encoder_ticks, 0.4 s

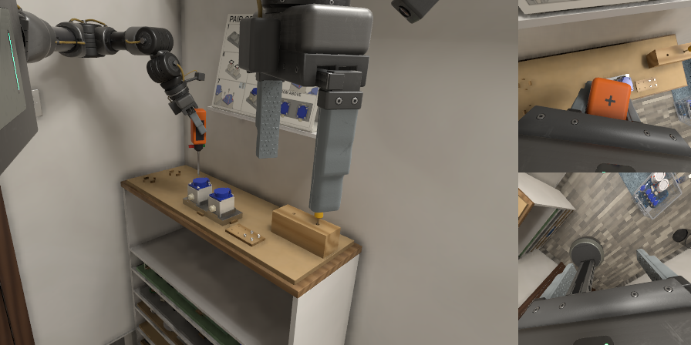R joints -28 136 36 114 -71 35 145, 440 -395 468, 0 0 -100, 0 -100 0, 110. L joints 81 74 -79 118 -71 -22 131, 515 464 286, 50 2 -87, 5 -100 0, 42. Torso joints 917. Base. Camera 316 -661 570, 32 88 -35, 95 -32 5
1735,3591,2461,3346,1238,2449,3701,110,2967,2894,1147,3386,1245,1797,3540,42,917,0,0,2048

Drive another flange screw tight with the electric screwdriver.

1739,3588,2462,3352,1236,2448,3703,110,2945,2855,1149,3314,1293,1813,3433,32,917,0,0,2048
